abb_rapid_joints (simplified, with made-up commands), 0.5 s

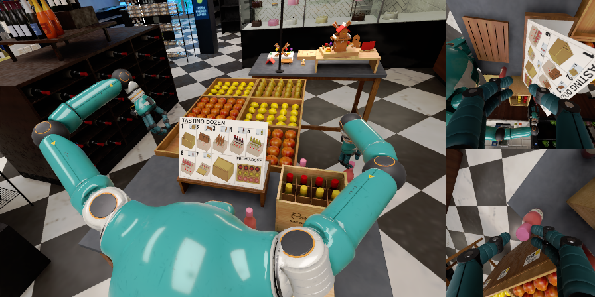R joints 88 57 -82 53 82 -74 -118, 644 -431 196, 23 -24 -94, -68 66 -33, 33, tips 0 -26 145, 12 25 147, -12 24 147. L joints 114 91 -90 88 -42 89 23, 435 316 426, 1 -49 -87, 100 1 1, 26, tips 0 22 146, 12 -21 147, -12 -21 147. Torso joints 484. Base. Camera -211 -205 902, 73 31 -61, 31 -94 -11
T_ROB_R: MoveAbsJ [87.9,57.3,-82.0,53.4,82.1,-73.8,-118.3], v10, fine, tool0;
T_ROB_R: g_MoveTo 33.0;
T_ROB_R: Set_thumb [0.0,-25.7,145.2];
T_ROB_R: Set_index [11.5,24.5,146.7];
T_ROB_R: Set_middle [-11.5,24.3,146.6];
T_ROB_L: MoveAbsJ [114.4,91.0,-90.3,87.6,-41.9,89.1,23.4], v10, fine, tool0;
T_ROB_L: g_MoveTo 25.6;
T_ROB_L: Set_thumb [0.0,21.8,145.7];
T_ROB_L: Set_index [11.5,-20.9,146.8];
T_ROB_L: Set_middle [-11.5,-20.9,146.8];
Set_torso [484.1];
Set_base [0.0,0.0,0.0];

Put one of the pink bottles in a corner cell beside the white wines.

T_ROB_R: MoveAbsJ [86.2,56.4,-82.0,52.7,81.4,-72.1,-118.0], v40, fine, tool0;
T_ROB_R: g_MoveTo 35.3;
T_ROB_R: Set_thumb [0.0,-26.7,145.2];
T_ROB_R: Set_index [11.5,25.8,146.6];
T_ROB_R: Set_middle [-11.5,25.6,146.5];
T_ROB_L: g_MoveTo 25.9;
T_ROB_L: Set_thumb [0.0,21.7,145.8];
T_ROB_L: Set_index [11.5,-21.3,146.9];
T_ROB_L: Set_middle [-11.5,-21.3,146.8];
Set_base [0.1,0.0,0.0];
